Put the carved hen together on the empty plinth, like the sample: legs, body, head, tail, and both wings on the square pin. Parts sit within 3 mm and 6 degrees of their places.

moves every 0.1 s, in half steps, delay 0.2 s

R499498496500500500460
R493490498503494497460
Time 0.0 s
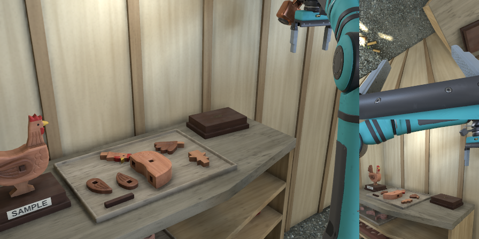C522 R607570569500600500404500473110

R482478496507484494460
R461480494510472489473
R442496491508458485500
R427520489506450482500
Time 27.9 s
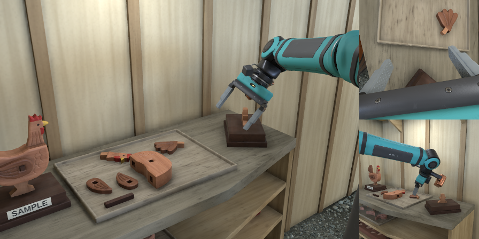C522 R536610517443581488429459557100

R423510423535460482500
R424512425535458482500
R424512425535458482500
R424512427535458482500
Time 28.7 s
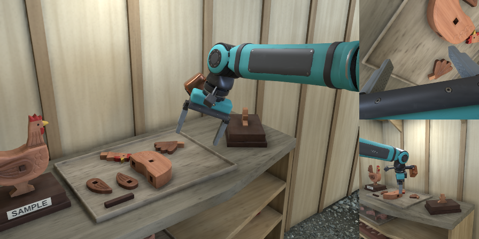C522 R509615492467594502406467497100

R430518438535458482500
R435518443533458483500
R444518455531460485500
R455520464527466486500
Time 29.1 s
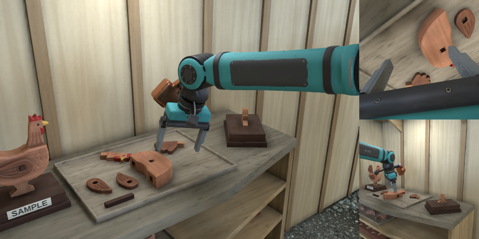C522 R496618481477596515407483467100

R467524478522472490500
R477524485516480491500
R488518493509488495500
hold
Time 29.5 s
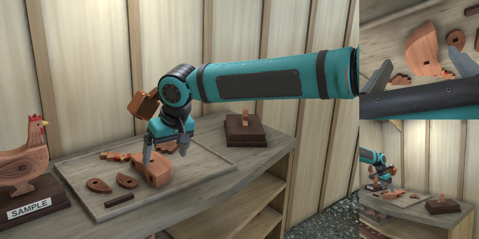C522 R488622475481594526415497447100

hold
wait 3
R502498499
R504498499
hold
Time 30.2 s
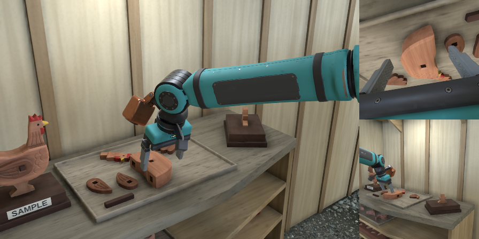C522 R487624475481594528417500444100

hold
hold
R501510502
R498522507
R497538511
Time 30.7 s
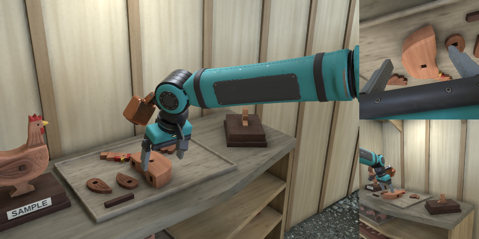C522 R487624475481594528417500444100

R495544514500498500500
R497546513
R497540511
R498530507
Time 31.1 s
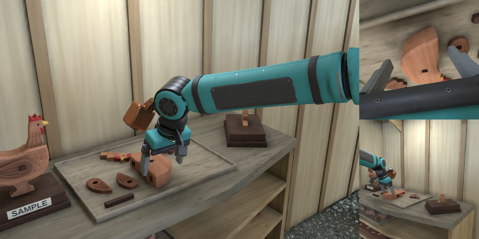C522 R487629477481594528417500444100

R499522504
R501512502
R501506502
hold
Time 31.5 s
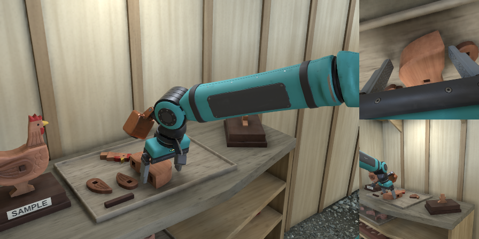C522 R486636478481594528418500443100

hold
R501498498500500500460
R501498498500500500460
R501498498500500500460
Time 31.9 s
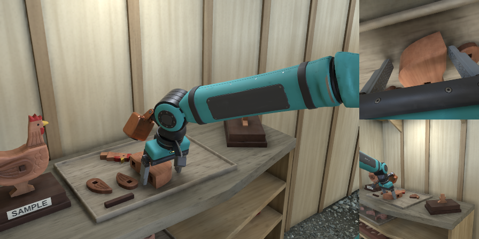C522 R486637479481594528418500443100

R502498499500500500490
R502498499500500500490
R502498499500500500490
R501496498
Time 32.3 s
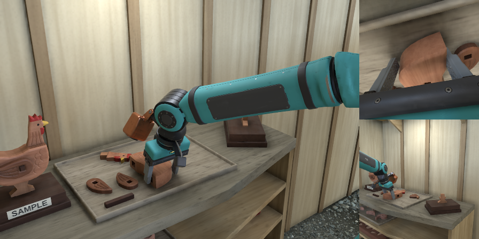C522 R486637479481594528418500443078

R499488498
R501480498
R502468499
R502462499
